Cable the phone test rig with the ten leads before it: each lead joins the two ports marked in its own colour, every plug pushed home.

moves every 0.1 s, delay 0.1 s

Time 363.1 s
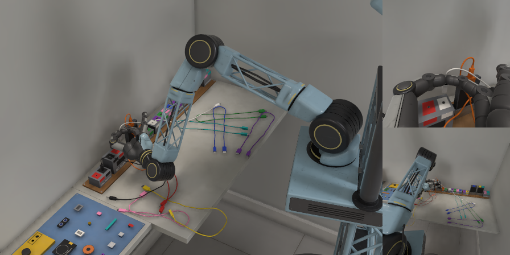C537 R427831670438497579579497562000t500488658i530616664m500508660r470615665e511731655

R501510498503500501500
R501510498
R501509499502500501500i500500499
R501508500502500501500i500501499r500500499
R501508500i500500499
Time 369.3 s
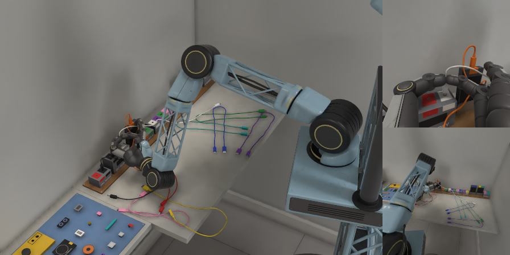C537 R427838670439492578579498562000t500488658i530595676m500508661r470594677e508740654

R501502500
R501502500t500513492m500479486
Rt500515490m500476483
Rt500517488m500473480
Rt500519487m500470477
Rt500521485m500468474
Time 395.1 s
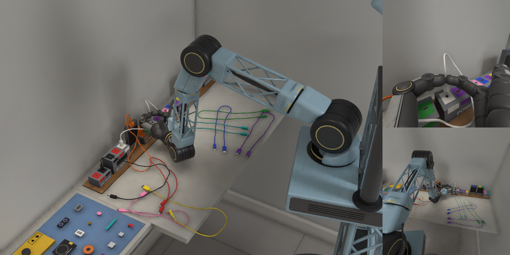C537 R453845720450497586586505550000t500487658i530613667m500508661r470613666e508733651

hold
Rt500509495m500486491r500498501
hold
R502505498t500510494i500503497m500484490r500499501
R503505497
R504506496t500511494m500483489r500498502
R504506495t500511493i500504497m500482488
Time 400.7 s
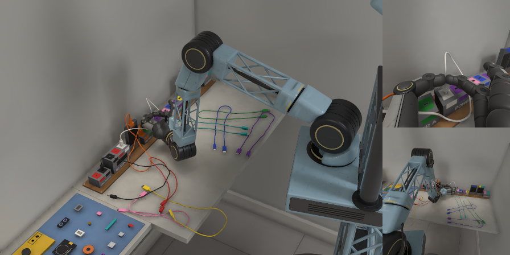C537 R455845718450501587587504550000t500488659i530594676m500507662r470594676e509729651

R500501499t500510494i500502500m500484490r500501500
Rt500508495i500506498m500488492r500505498
Rt500506497i500510495m500492495r500510495
Rt500505497i500513493r500514493
Ri500513492r500514492
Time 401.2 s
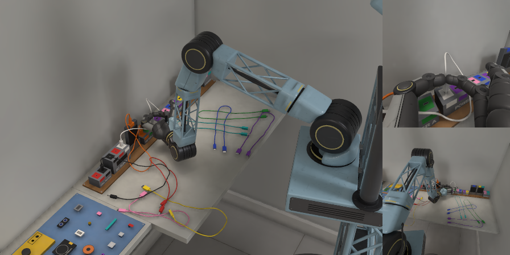C537 R455845718450501587587504550000t500488659i530602673m500507662r470601673e509729651

Rt500506496i500510494m500491494r500510494
Ri500506496
Rt500507496m500490493r500503498
R501501499m500489493
R502502499t500508495m500488492
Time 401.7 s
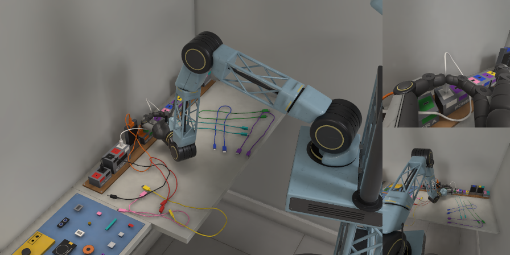C537 R455845718450501587587504550000t500488659i530614666m500507662r470614666e509729651

R502503499m500487492
R501505499
R501506499t500509494i500499501m500486491
R501507499t500510494i500498501m500485490
R501508499
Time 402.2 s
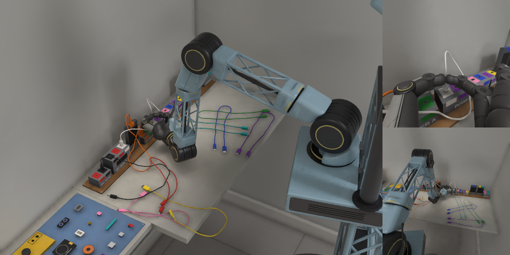C537 R455846718450501587587504550000t500488659i530614666m500507662r470614666e508731651

R501509499t500511493i500498501m500484489r500499500
hold
Rt500512493i500499501m500482488r500498501
Rt500512492i500498501m500481487r500497502
hold
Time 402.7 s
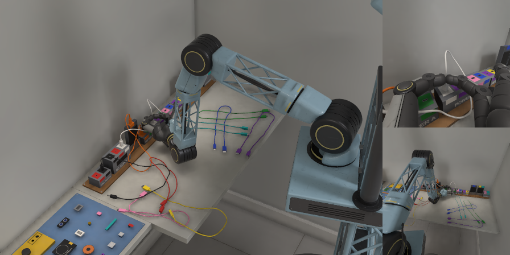C537 R455847718450500587587504550000t500488660i530611667m500508662r470612667e508732651

Rt500513492i500498501m500480486r500497502
hold
Rt500514491i500498501m500479485r500498502
hold
Rt500515490i500498502m500477483r500497501
Rr500499500
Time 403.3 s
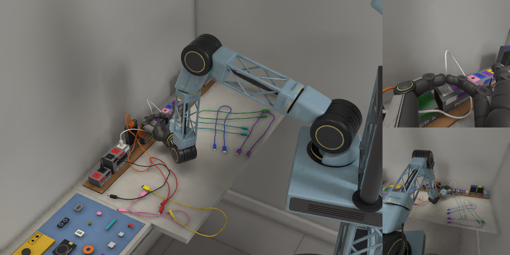C537 R455847718450500587587504550000t500488660i530608669m500508662r470608670e508732651

Ri500498501m500476482r500499500
R501508498t500516489i500498501m500475482r500499501
R501510498
Rt500517488i500498501m500474480r500497502
hold
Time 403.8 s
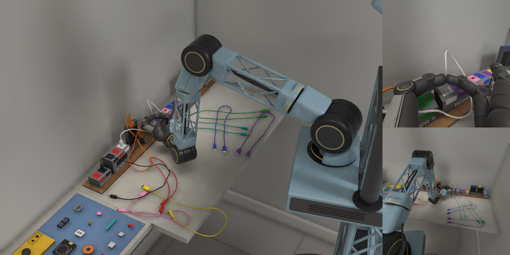C537 R455847718450500587587504550000t500488660i530605671m500508662r470605671e508733651

R501507498t500518488i500498501m500473479r500497501
R501504498
R501502498t500519487i500498501m500471478r500498501
R501500499
Rt500520486i500497502m500470476r500498501
R501499499t500520485m500469475
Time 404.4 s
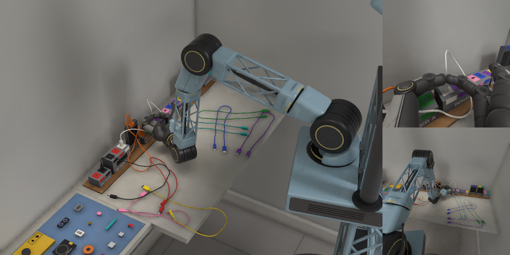C537 R455847718450501587587504550000t500488660i530603672m500508663r470602673e508731651

hold
Rt500521484i500498501m500468473r500499501
hold
Ri500498501m500467472r500498501
hold
Rt500522483i500497501m500466471r500497501
hold
Rt500523482i500498501m500465469r500498501
hold
Rt500516487i500507497m500474478r500506497
R501500499t500503495i500517490m500493491r500519489
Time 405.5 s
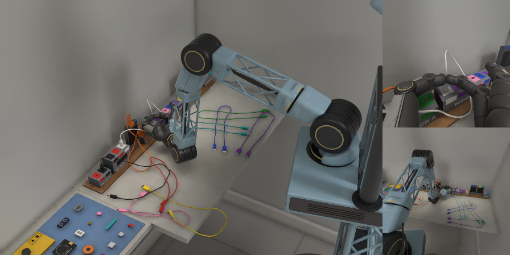C537 R455847718450501587587504550000t500488660i530597675m500508663r470597675e508731651

Rt500494498i500516490m500507497r500521487
Rt500492498i500516489m500510497r500516489
Rt500492499i500513490m500511499r500512491
Rt500493500i500510493m500506501r500508493
Ri500506495m500501501r500505496
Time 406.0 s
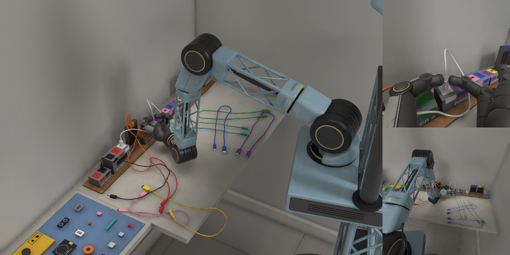C537 R456847718450501587587504550013t500481657i530620660m500517659r470622659e508731651

hold
R501499496
R504498492
R508497486t500500501
R510495482t500501501e497493490
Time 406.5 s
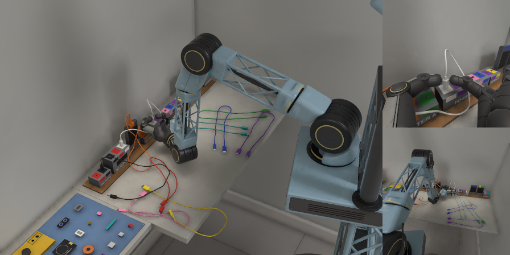C537 R457847715450501587586504550016t500478658i530624657m500517660r470625657e508730650

R510491479t500502500
R509486475498500500500
R511481464490501500500
R512478451482502500500
R511480443476503501500
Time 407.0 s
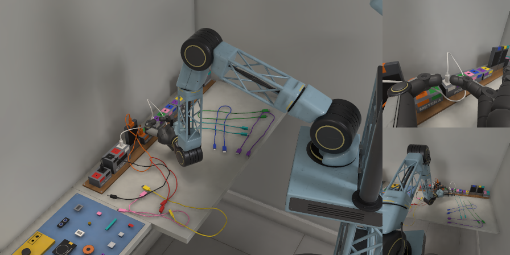C537 R462840701450510586587508549015t500480658i530624657m500517660r470625657e512714644

R508485442472504500500
R507490442469506499500
R506492441466508499500
R505496441465510498500
R505499443464511497500
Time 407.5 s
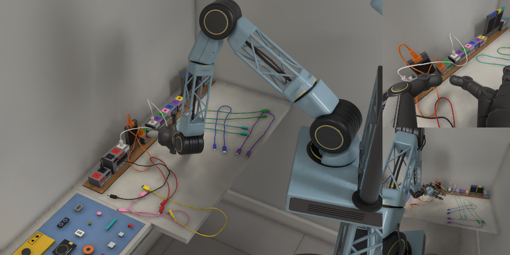C537 R467835670460553575591530528014t500480658i530625657m500517660r470625657e529686641

R503503445466513496500
R503505448468514495500
R501508449469514494500e518495519
R501510453471514494500e515508535
R501513455472514493500e508518538
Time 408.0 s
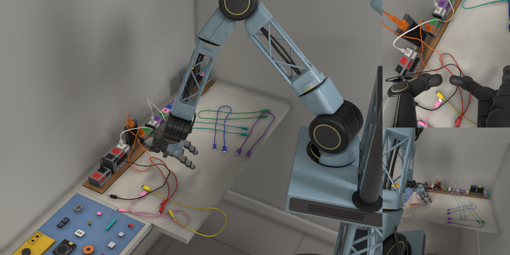C537 R470838641480588542595528488014t500480658i530625657m500517660r470625657e539680646

R500516453472515491500e501526537
R500519450473516490500e495535539
R501524451475516489500
R501527456478514489500
R501524468485509493500
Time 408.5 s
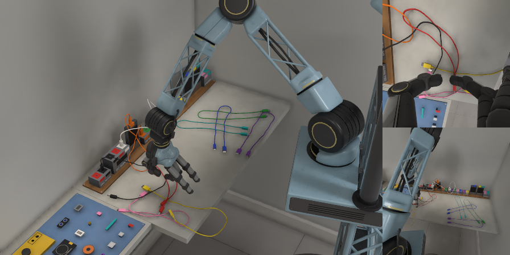C537 R472848616503600502589499455014t500480658i530625657m500517660r470625657e535697663

R500518481492504497500
R500510492
hold
hold
hold
